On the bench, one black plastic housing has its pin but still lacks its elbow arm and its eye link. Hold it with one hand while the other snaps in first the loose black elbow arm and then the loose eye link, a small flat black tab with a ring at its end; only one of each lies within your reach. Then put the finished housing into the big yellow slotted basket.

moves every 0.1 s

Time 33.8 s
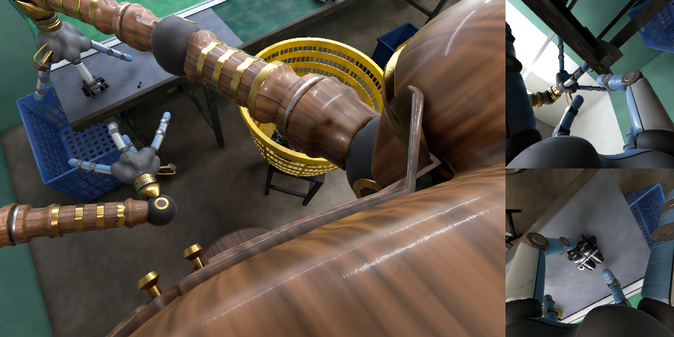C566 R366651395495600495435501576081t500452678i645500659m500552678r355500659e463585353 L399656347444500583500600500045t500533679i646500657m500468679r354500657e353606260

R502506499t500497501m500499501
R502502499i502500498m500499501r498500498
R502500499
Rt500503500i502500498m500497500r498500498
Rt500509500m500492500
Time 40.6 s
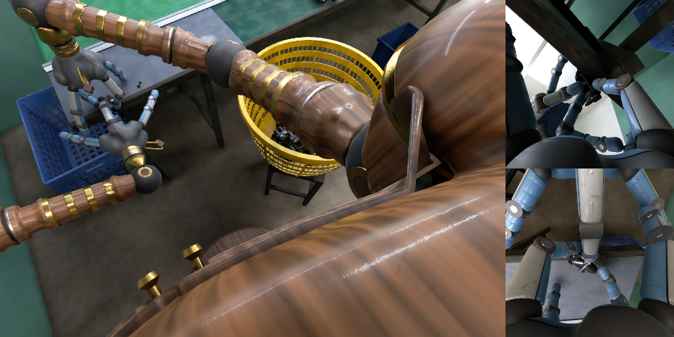C566 R383652374497600493402499521053t500464678i616500677m500537679r384500677e485605363 L386654369444500583500600500020t500521678i645500658m500481679r356500659e352613250

Lt500477486m500536475r508500506
Li492500506r508500506
Li492500506m500534476r508500506
Li492500506r508500505
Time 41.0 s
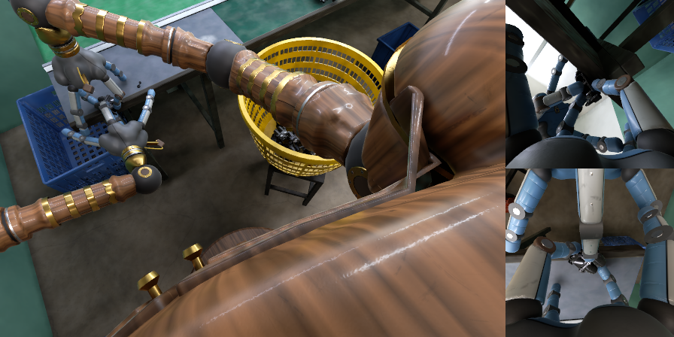C566 R383652374497600493402499521053t500464678i615500677m500537679r384500677e485605363 L386654369444500583500600500018t500520678i635500666m500482678r365500666e352613250

Li492500505r508500505
Li492500505r508500505
Rt500505499m500490496r501500500 Li492500505r508500505
Rt500502500m500496499r501500500 Li492500505r508500504
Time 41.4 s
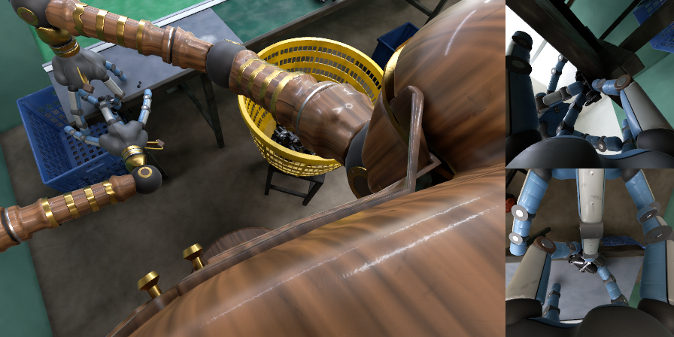C566 R383652374497600492402499521054t500464679i614500678m500537679r384500677e485605363 L386654369444500583500600500018t500520678i626500672m500482678r374500671e352613250

Rt500499500i501500500m500501500r499500500 Li492500504r508500504
Rm500502500r499500500 Lr507500504
Rt500498499m500503500
Rt500498499m500503500 Li496500502r505499503
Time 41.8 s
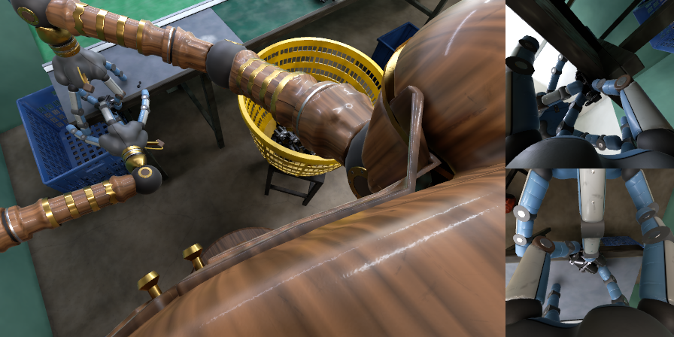C566 R383652374497600492402499521058t500462678i613500678m501539679r383500677e485605363 L387654369444500583500600501018t500519677i619500676m500482678r379501674e352613250

Rt500494500i506500497m500506500r495500497
Rt500494500i515501492r484500491
Ri530501481r480500488
Rt500498500i531501480r480500488 Lm499534476r504499502
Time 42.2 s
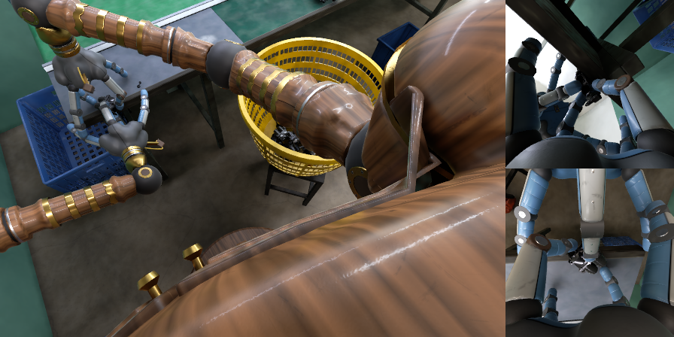C566 R383652374498600492402499521069t500456678i632500668m501544679r367500668e485605363 L387654369444500583500600500018t500520677i616500677m500482678r382500676e352613250

Ri525500481r485500489
R501493500i510500492
R501486500i502500499r495500495
R501479499r497500497e498484506
